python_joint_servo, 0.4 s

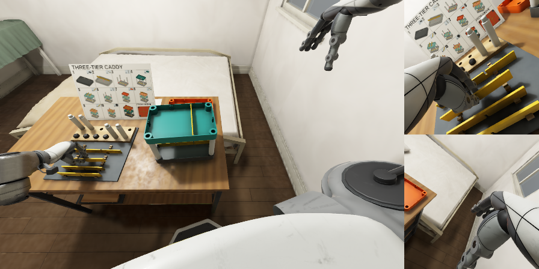R joints 57 123 -39 115 -79 69 -142, 443 -459 444, 0 0 -100, 95 -30 0, 104, tips 9 -10 133, 25 112 135, 6 113 135, -11 113 131. L joints 52 86 -93 111 8 -17 83, 581 394 53, 10 -3 -99, -94 33 -10, 0, tips 17 -44 134, 25 -59 135, 7 -58 135, -11 -37 70. Torso joints 694. Base. Head -17 52. Camera 126 -22 626, 59 -18 -79, -30 -96 0
right.servo_j([1.000, 2.147, -0.683, 1.999, -1.384, 1.196, -2.480])
right.gripper.move(0.104)
right.move_thumb(0.009, -0.010, 0.133)
right.move_index(0.025, 0.112, 0.135)
right.move_middle(0.006, 0.113, 0.135)
right.move_ring(-0.011, 0.113, 0.131)
left.servo_j([0.900, 1.497, -1.623, 1.941, 0.138, -0.303, 1.442])
left.gripper.move(0.000)
left.move_thumb(0.017, -0.044, 0.134)
left.move_index(0.025, -0.059, 0.135)
left.move_middle(0.007, -0.058, 0.135)
left.move_ring(-0.011, -0.037, 0.070)
torso.move(0.694)
base.move(0.000, 0.000, 0.000)
head.move(-0.301, 0.901)

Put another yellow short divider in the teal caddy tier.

right.servo_j([1.000, 2.147, -0.684, 1.998, -1.384, 1.195, -2.481])
right.move_middle(0.007, 0.113, 0.135)
left.servo_j([1.451, 1.598, -2.065, 2.072, 0.581, -0.177, 1.037])
left.move_thumb(0.021, -0.066, 0.125)
left.move_index(0.023, -0.050, 0.131)
left.move_middle(0.006, -0.048, 0.130)
